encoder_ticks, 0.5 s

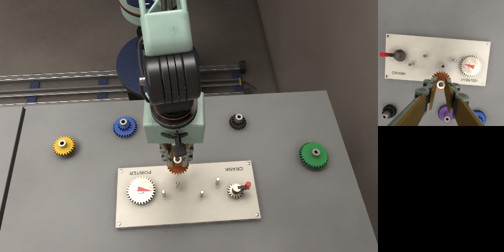R joints -22 50 78 0 54 9, 885 341 130, -1 0 -100, 21 -98 0, 21. Torso joints 151. Base. Camera 1216 437 900, -48 -10 -87, -21 98 1
1802,2612,2931,2051,2658,2153,21,151,0,0,2048

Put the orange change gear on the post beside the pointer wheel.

1832,2669,2824,2045,2696,2121,0,151,0,0,2048
